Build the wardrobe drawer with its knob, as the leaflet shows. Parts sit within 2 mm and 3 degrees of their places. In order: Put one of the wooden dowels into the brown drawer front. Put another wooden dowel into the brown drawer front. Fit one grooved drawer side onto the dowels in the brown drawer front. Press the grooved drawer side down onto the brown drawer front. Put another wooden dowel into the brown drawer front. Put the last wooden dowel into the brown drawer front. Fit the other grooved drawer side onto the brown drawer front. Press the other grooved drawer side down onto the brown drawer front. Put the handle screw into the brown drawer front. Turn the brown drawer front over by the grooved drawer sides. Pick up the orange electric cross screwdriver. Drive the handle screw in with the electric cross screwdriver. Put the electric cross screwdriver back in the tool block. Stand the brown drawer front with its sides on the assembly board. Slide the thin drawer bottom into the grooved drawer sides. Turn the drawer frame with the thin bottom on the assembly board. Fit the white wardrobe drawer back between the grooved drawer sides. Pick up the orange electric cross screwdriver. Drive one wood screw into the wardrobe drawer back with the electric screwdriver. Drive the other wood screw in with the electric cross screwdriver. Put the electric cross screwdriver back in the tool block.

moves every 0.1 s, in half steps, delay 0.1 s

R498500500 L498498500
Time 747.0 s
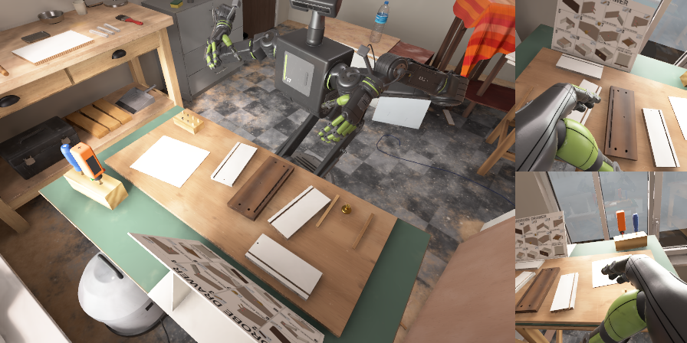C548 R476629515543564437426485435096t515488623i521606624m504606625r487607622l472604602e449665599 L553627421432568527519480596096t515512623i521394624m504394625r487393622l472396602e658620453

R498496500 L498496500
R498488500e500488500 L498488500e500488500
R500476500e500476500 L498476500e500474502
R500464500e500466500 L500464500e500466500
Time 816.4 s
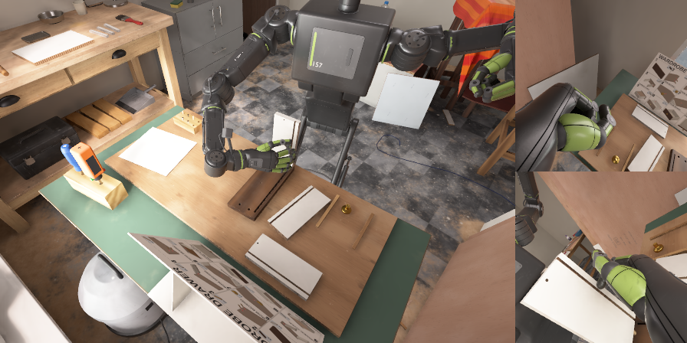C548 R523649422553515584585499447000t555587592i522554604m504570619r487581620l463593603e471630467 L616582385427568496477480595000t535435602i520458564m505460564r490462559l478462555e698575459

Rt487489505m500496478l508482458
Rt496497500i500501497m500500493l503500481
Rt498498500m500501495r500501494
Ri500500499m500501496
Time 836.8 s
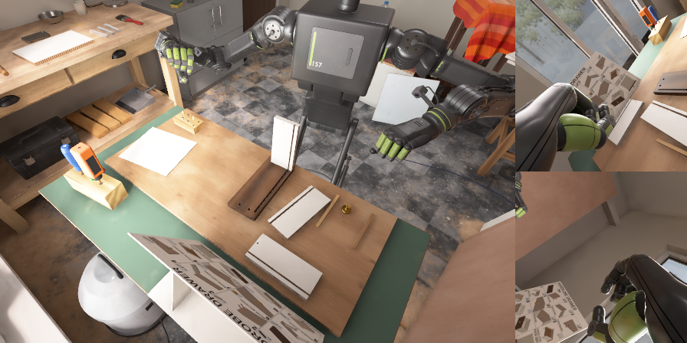C548 R453611446520554418548422460009t517530607i518564608m506543574r490541566l479539560e465641545 L581624375466592480587539530000t535435602i520458564m505460564r490462559l478462555e686605423

R490578530534504508500e510484538 L522494478500488504500
R490574532534506506500e510484536 L522494478500486504500
R488570534532506506500e510484534 L522496476500486502500
R487564542532508504500 L522496476498486502500
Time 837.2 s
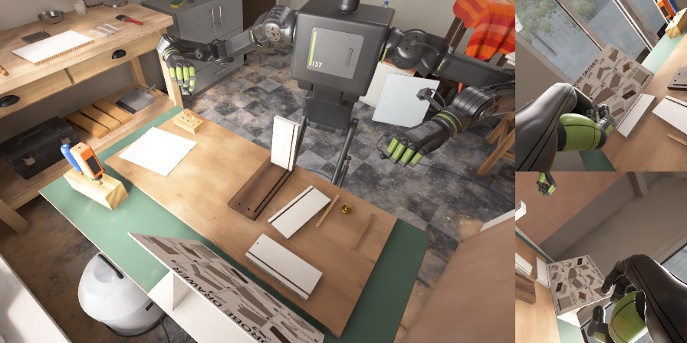C548 R450628453514573433549437440009t517530607i518564608m506543574r490541566l479539560e467638553 L586624369466591477583541539000t535435602i520458564m505460564r490462559l478462555e688601426

R487556548532512502500 L520496476498486504500
R487552550532514502500 L520496478500486504500
R487548552532514502500 L522494478500486504500
R487546554532514500500 L522496476500486504500
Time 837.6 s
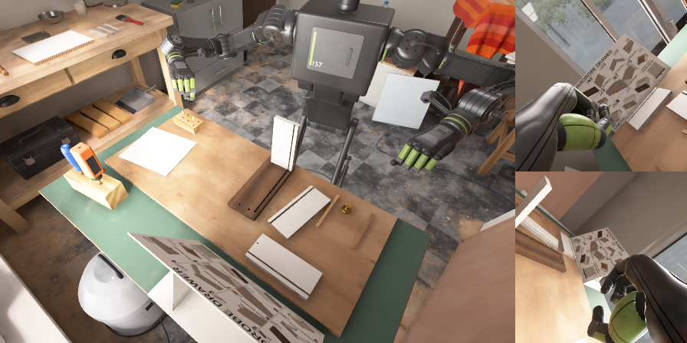C548 R447640463507586449544452424009t517530607i518564608m506543574r490541566l479539560e470636559 L590623365466590473577543546000t535435602i520458564m505460564r490462559l478462555e689599427

R485546552532514500500 L522496476498488504500
R485548552532514500500 L520496478498488504500
R485548552530514500500 L520496476500486504500
R485548552530514500500e510478524 L522496476500486504500
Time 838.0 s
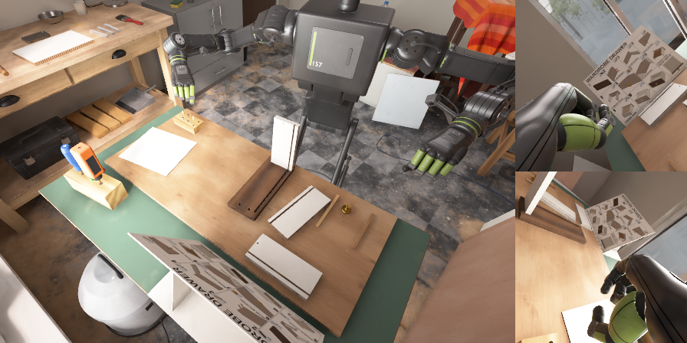C548 R443653477502596473534474410009t517530607i518564608m506543574r490541566l479539560e475632566 L595622359466589469570546554000t535435602i520458564m505460564r490462559l478462555e691596430

R485548552532514500500 L522496476500486504500
R487550548530512500500 L520496476500486504500
R490550540526512500500 L520496476498486504500
R492550530518508502500 L520496476498488504500
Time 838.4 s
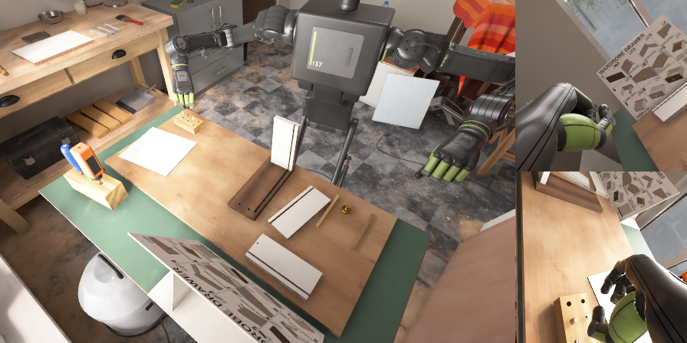C548 R440664489501600495525495403009t517530607i518564608m506543574r490541566l479539560e476628570 L600621353467587465562549561000t535435602i520458564m505460564r490462559l478462555e692594431

R496550518510504502500 L520496478500488504500
R498540506 L516496482500490502500
R498526500502500500500 L510496488500492502500
R500512500
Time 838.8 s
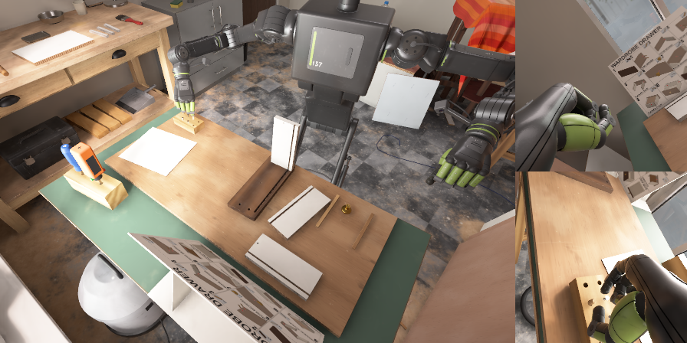C548 R439673491500600500523500403009t517530607i518564608m506543574r490541566l479539560e477629571 L603621349467587462557550565000t535435602i520458564m505460564r490462559l478462555e692594431

L502498498
R500500500
hold
hold
hold
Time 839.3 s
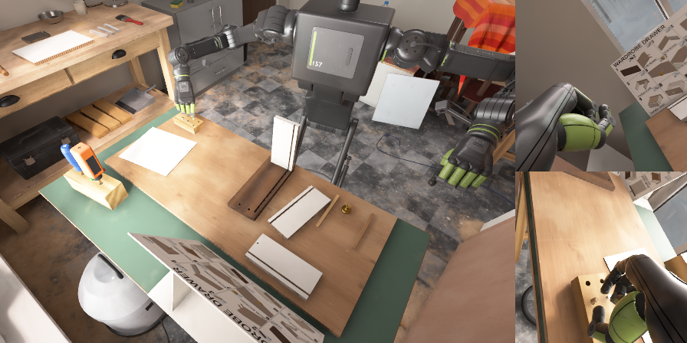C548 R439674491500600500523500403009t517530607i518564608m506543574r490541566l479539560e477630570 L604621349467587462556550566000t535435602i520458564m505460564r490462559l478462555e692594431

R500498498 L498500500
R498496496 L498500498
L498498498
hold
hold
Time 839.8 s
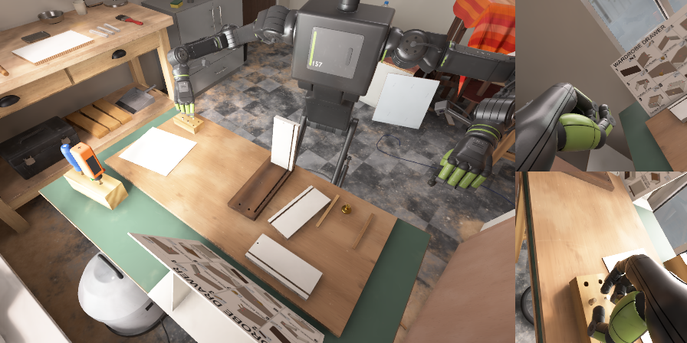C548 R438673491500600500523500403009t517530607i518564608m506543574r490541566l479539560e477629570 L603621349467587462556550566000t535435602i520458564m505460564r490462559l478462555e692594431

hold
R500502500
R500506500
R502512498
R502516496
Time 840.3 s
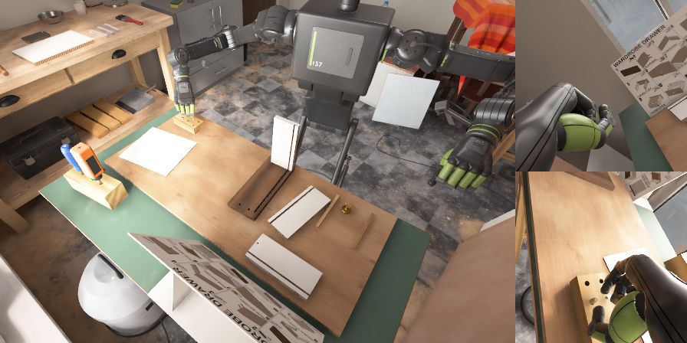C548 R439675490500600500523500403009t517530607i518564608m506543574r490541566l479539560e477630570 L603621349467587462556550566000t535435602i520458564m505460564r490462559l478462555e692594431

R502518496500500502500
R500518498
R502514498
R502508498
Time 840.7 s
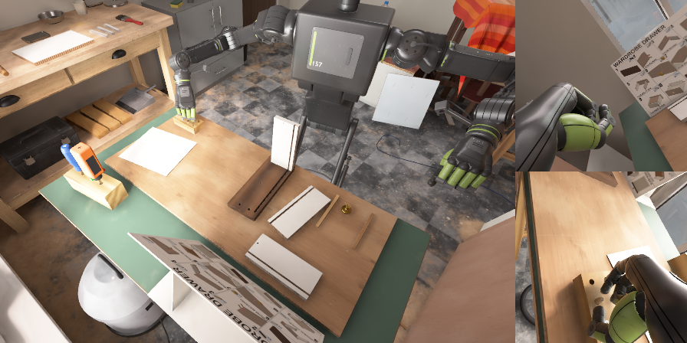C548 R439679490499600500523500403009t517530607i518564608m506543574r490541566l479539560e477631570 L603621349467587462556550566000t535435602i520458564m505460564r490462559l478462555e692594431

hold
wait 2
Rt500505500i500495500
hold
Ri500495500
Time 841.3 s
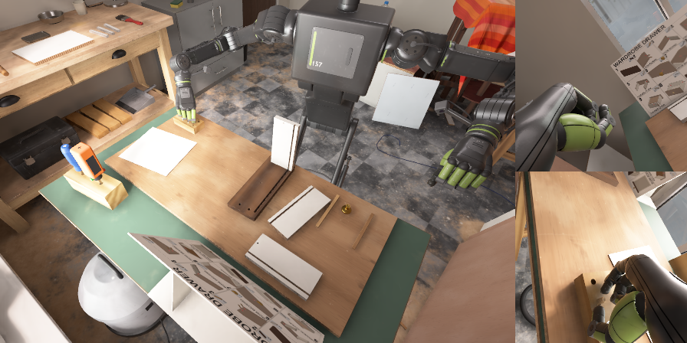C548 R439679490499600500523500403005t517532607i518562608m506543574r490541566l479539560e477631569 L603621349467587462556550566000t535435602i520458564m505460564r490462559l478462555e692594431

Ri501495500
Rt500501500i501495500
Rt500497500i501495500
Rt500496500i500495500
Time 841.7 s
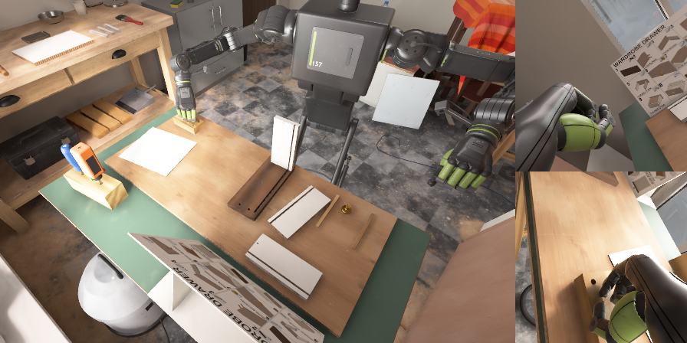C548 R439679490499600500523500403000t517535607i519557608m506543574r490541566l479539560e477631570 L603621349467587462556550566000t535435602i520458564m505460564r490462559l478462555e692594431

Rt500501499i500498499r500500499
Rt500504498i500498497m500500497r500500497l500500497
Rt501504498l501500497
R500496500t501504499i501497498m500500497r500500497
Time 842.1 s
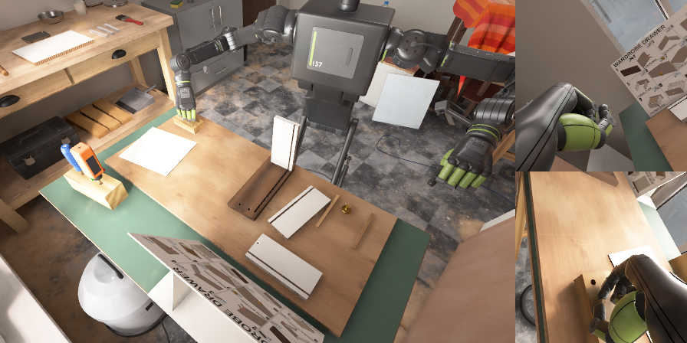C548 R439679490499600500523500403000t517534606i519554608m506543573r490541565l478539559e477631570 L603621349467587462556550566000t535435602i520458564m505460564r490462559l478462555e692594431

R500492500m500500497r500500497l501501498e498492504
R500482500t500502500m500500497l500500498
R500472500t500502499m500500497r500500497l500500498
R502462496500502498500t500503499i500496498m500500497l500500498
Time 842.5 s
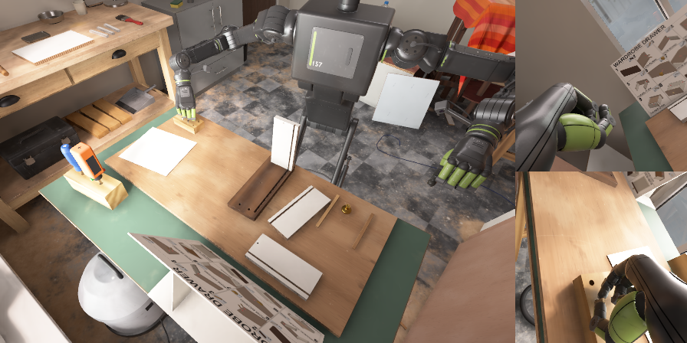C548 R439677490499600500523500403000t518535606i519554608m506543569r490540561l479540555e477630570 L603621349467587462556550566000t535435602i520458564m505460564r490462559l478462555e692594431

R504456490500504496500m500500497r500501498
R508464476500506490500m500501498l500501498
R515482456498510484500i501496498m500501498r499501498
R523502438498512482500
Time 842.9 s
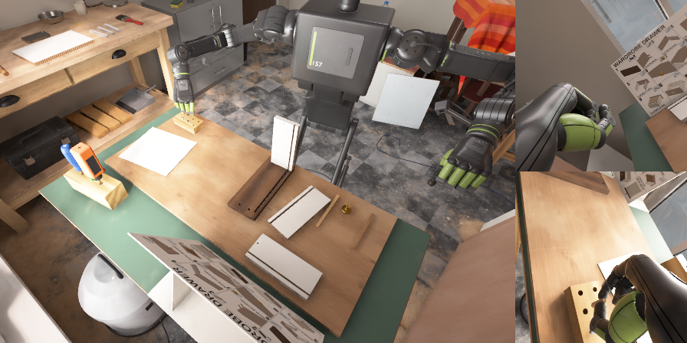C548 R440669487503600500520499402000t517535606i519554608m506544566r490541559l479540553e475628569 L604621349467587462556550566000t535435602i520458564m505460564r490462559l478462555e692594431

R529518424498512480500e462490470
R535522414498512480500e454484461
R539518408498508484500
R539512408498504486500
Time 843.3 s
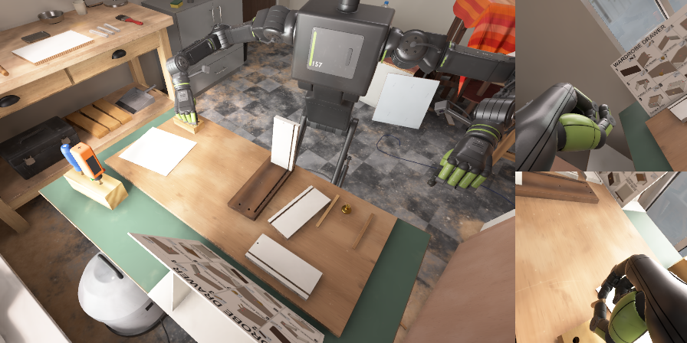C548 R447672471518598499511497401000t517535606i519554608m506545565r490541558l478541552e466626562 L603621349468587462556550566000t535435602i520458564m505460564r490462559l478462555e692595431

R539508412498502488500
R539504416498502492500
R539502418498500494500
R539500418498498496500
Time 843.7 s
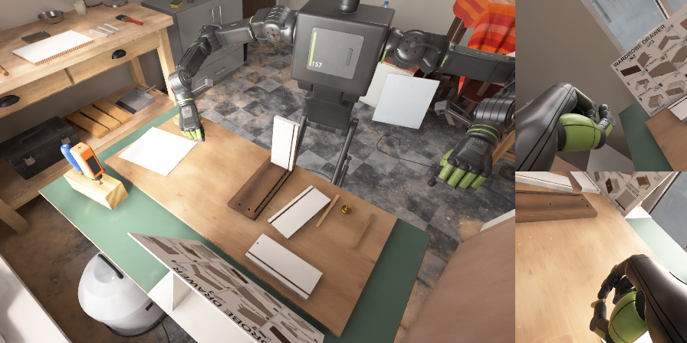C548 R456675452527596499509496400000t517535606i519554608m506545565r490541558l478541552e455622549 L603621348468587462556550566000t535435602i520458564m505460564r490462559l478462555e692595431

R545500415500498498500
R549496411500496498500
R549492409500494500500
R551490409500494504500
